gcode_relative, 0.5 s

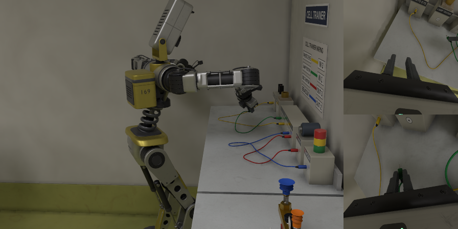R 538 -35 70, 53 44 -72, 24 -90 -37, 12. L 437 286 152, 68 -24 -69, -34 -94 0, 28. Base. Camera -529 -1664 600, 33 90 -27, 93 -36 -5

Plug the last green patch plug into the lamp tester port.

T1 G91 G1 X46.7 Y29.2 Z1.0 A2.7 B0.6 C-20.5 S0.0
